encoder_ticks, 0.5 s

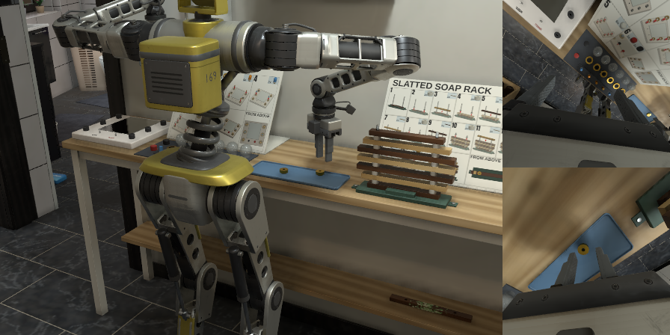R joints 82 54 -115 122 68 -67 -75, 327 -209 69, 0 -1 -100, -52 -86 1, 36. L joints 108 88 -89 120 -80 106 -117, 320 380 315, 0 0 -100, 48 -88 0, 110. Torso joints 458. Base. Camera -1189 -851 670, 80 47 -36, 50 -87 -4
2980,2666,743,3441,2819,1282,1193,36,3274,3044,1034,3416,1143,3252,714,110,458,0,0,2048

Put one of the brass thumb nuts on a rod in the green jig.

2971,2637,733,3431,2807,1296,1095,36,3274,3044,1034,3416,1143,3252,713,110,458,0,0,2048
